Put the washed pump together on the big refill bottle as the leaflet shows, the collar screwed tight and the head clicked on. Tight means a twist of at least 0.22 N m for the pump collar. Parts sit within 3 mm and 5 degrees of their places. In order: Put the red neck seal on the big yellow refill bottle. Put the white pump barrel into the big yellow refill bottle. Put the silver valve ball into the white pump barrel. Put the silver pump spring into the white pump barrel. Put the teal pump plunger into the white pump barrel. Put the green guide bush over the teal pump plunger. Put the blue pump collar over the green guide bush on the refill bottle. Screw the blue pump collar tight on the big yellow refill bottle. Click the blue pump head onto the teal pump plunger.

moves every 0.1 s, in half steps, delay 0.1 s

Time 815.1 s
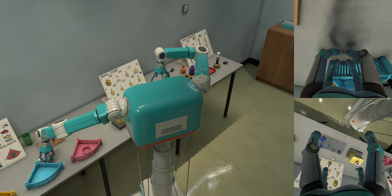C537 R517756638500600500407500464126t500427623i572500623m500572623r428500623e586713654 L324847535492597477583519552026t500520623i520500623m500481623r481500623e375753512

L499504498
L499504498
L500504496
L500506496
L501506497
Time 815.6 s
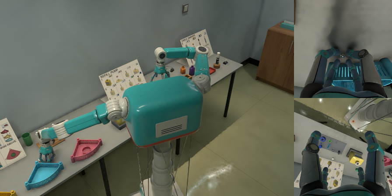C537 R517756638500600500407500464126t500427623i572500623m500572623r428500623e587713654 L324850535493597477583519552025t500519623i520500623m500481623r481500623e376755513

L500498500
hold
hold
Lt500501501
hold
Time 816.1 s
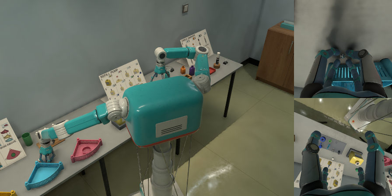C537 R517756638500600500407500464126t500427623i572500623m500572623r428500623e587713654 L324850535493597477583519552025t500519623i519500623m500481623r481500623e376755513

hold
Lt500500501i499500500m500501500r501500500
L500498500t500499500i497500499m500502499r502500499
Lt500495498i492500497m500508497r508500497
L498500501t500491496i486500494m500514494r514500494
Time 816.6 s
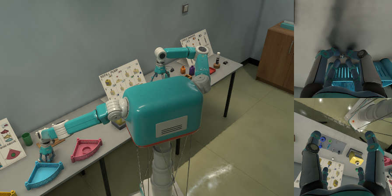C537 R517756638500600500407500464126t500427623i572500623m500572623r428500623e587713654 L324850535493597477583519552020t500517623i516500622m500483622r483500622e376755513

L501498502503500501500t500489495i485500493m500515493r515500493
L503496503506500499500i489500494m500511494
L504498505512500497500t500499500i498500499m500502500r503500499
L505502507514502496500t500502502i500500501m500499501r500500501
L506504508514502496500t500502501
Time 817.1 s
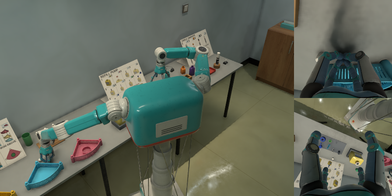C537 R517756638500600500407500464126t500427623i572500623m500572623r428500623e587713654 L324850536494599485584513553006t500510621i509500620m500491620r490500620e376754511

L505504507515500495500
L503504507516500493500
L503506507516500493500t500504503i507500504m500495504r495500504
L499498498500500500500i506500503m500494504r494500504
Lm500495504r495500503
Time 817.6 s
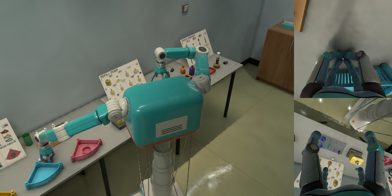C537 R517756638500600500407500464126t500427623i572500623m500572623r428500623e587713654 L325850537497600493584506554015t500514623i513500623m500486623r486500623e377755509

R500498500 Lm500498501r498500501
Lm500501499r500500499
Lr501500499
hold
hold
